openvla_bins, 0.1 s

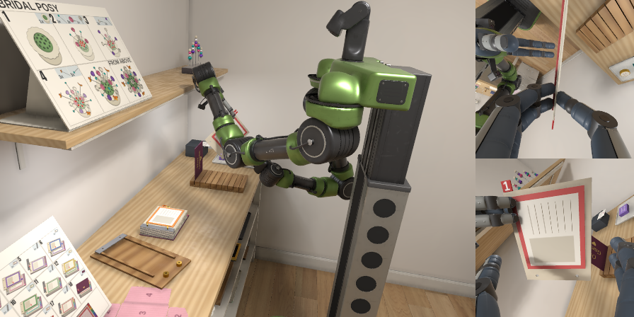R -20 -71 1454, -53 -41 74, 46 60 66, 126, tips 0 -81 143, 12 79 143, -12 80 143. L -34 -175 1459, 53 72 45, -40 -25 88, 0, tips 0 8 145, 12 -8 146, -12 -7 146. Base. Camera 760, 6 -93 -36

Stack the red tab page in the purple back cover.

126 126 129 123 134 126 255 128 128 128 128 128 128 128 128 128 128 128 128 128 128 128 1 128 128 128 128 128 128 128 128 128 128 128 128
